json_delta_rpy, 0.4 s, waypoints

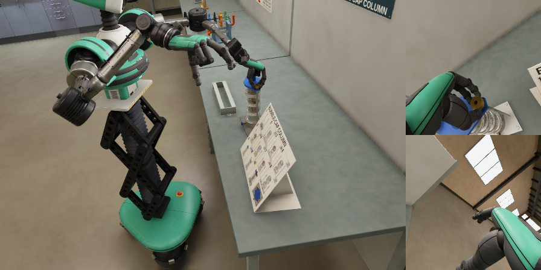R 552 -404 1399, 47 -25 -85, 86 -8 50, 96, tips 15 -10 123, 24 103 125, 6 103 125, -10 40 66, -22 39 59. L 589 164 1079, 0 1 -100, -88 -47 0, 17, tips 14 -29 123, 27 -63 125, 4 -58 124, -10 -40 59, -21 -40 53. Base. Camera 765 -1127 1740, -28 76 -58, 96 27 -11

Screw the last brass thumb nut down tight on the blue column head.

{"right": {"position": {"x": 0.9, "y": -0.8, "z": -0.4}, "rotation": {"roll": 0.0, "pitch": 0.1, "yaw": 0.0}, "thumb": {"thumb_x": 0.1, "thumb_y": 0.1, "thumb_z": 0.3}, "index": {"index_x": -0.1, "index_y": 0.0, "index_z": 0.0}, "middle": {"middle_x": -0.1, "middle_y": -0.2, "middle_z": 0.0}, "ring": {"ring_x": -0.1, "ring_y": 0.0, "ring_z": 0.1}, "little": {"little_x": 0.2, "little_y": 0.0, "little_z": 0.0}}, "left": {"position": {"x": 0.4, "y": -0.5, "z": -0.5}, "rotation": {"roll": -0.2, "pitch": 0.0, "yaw": -30.1}, "grip": 0.03, "thumb": {"thumb_x": 2.1, "thumb_y": -18.4, "thumb_z": -6.0}, "index": {"index_x": -5.4, "index_y": 13.5, "index_z": -4.7}, "middle": {"middle_x": 1.8, "middle_y": 5.9, "middle_z": -3.1}, "ring": {"ring_x": -0.5, "ring_y": -1.4, "ring_z": -2.0}, "little": {"little_x": 0.1, "little_y": -0.9, "little_z": -1.7}}}
